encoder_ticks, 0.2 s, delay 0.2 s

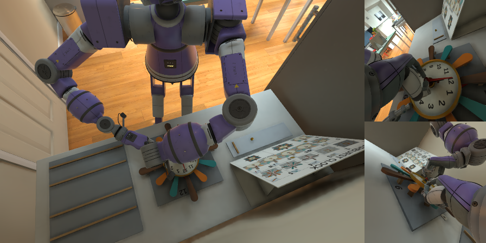R joints 40 62 -64 113 141 -12 -101, 356 -85 18, 22 48 -85, 35 78 52, 0, tips 33 78 95, 29 110 122, 5 40 64, -10 37 58. L joints 102 9 -106 81 98 -104 -152, 397 45 60, 0 0 -100, 68 -73 0, 3, tips 18 -33 107, 18 -59 109, 7 -45 63, -10 -43 55. Torso joints 458. Base. Camera 625 34 785, -48 3 -88, 0 100 3
2509,2753,1323,3332,3655,1911,895,0,33,78,95,29,110,122,5,40,64,-10,37,58,3203,2152,843,2975,3165,866,313,3,18,-33,107,18,-59,109,7,-45,63,-10,-43,55,458,0,0,2048

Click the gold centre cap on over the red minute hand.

2562,2752,1260,3333,3629,1944,932,0,33,78,95,29,115,119,5,40,64,-10,37,58,3204,2153,843,2972,3165,865,310,14,18,-25,108,17,-68,108,7,-44,69,-10,-42,60,458,0,0,2048
